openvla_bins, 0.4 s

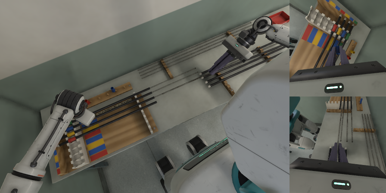R 339 -127 761, -55 63 55, -38 -77 50, 6. L -288 108 685, -26 36 90, -85 -52 -3, 16. Base. Camera 775, -8 -38 -92

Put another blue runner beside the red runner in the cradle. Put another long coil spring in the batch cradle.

119 148 140 118 132 127 0 107 173 115 60 129 201 24 128 128 128
